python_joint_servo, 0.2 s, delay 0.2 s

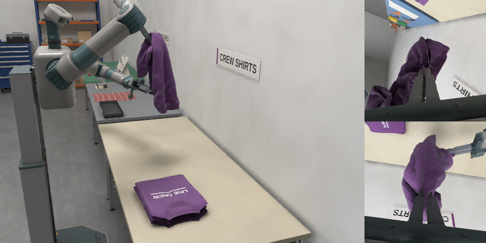R joints 129 24 -81 109 -83 99 -94, 549 -55 1549, 58 0 -82, 0 100 0, 9. L joints 60 55 -81 122 -129 -3 -135, 576 42 1251, 39 -92 -3, 80 36 -48, 3. Torso joints 912. Base. Camera 111 -1885 1750, 30 89 -33, 95 -32 1
right.servo_j([2.252, 0.422, -1.413, 1.908, -1.453, 1.725, -1.641])
right.gripper.move(0.009)
left.servo_j([1.055, 0.964, -1.410, 2.131, -2.255, -0.045, -2.349])
left.gripper.move(0.003)
torso.move(0.912)
base.move(0.000, 0.000, 0.000)

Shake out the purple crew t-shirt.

right.servo_j([2.243, 0.450, -1.414, 1.949, -1.457, 1.721, -1.628])
right.gripper.move(0.005)
left.servo_j([1.374, 1.066, -1.666, 2.181, -2.091, -0.118, -2.027])
left.gripper.move(0.005)
